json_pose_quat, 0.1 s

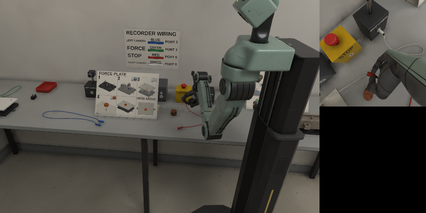R 203 -574 891, 71 -19 -67, -70 -26 -67, 2, tips 22 39 128, 26 65 131, 8 54 75, -13 52 67. Base. Camera 414 885 1720, -2 -86 -51, -100 2 0
{"arm": {"position": [0.203, -0.574, 0.891], "rotation": [0.170, -0.703, 0.585, -0.366], "gripper": 0.002, "thumb": [0.022, 0.039, 0.128], "index": [0.026, 0.065, 0.131], "middle": [0.008, 0.054, 0.075], "ring": [-0.013, 0.052, 0.067]}, "base": [0.000, 0.000, 0.000]}

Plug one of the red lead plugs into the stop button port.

{"arm": {"position": [0.208, -0.587, 0.880], "rotation": [0.189, -0.646, 0.638, -0.373], "gripper": 0.000, "thumb": [0.024, 0.048, 0.124], "index": [0.026, 0.057, 0.126], "ring": [-0.013, 0.051, 0.068]}}
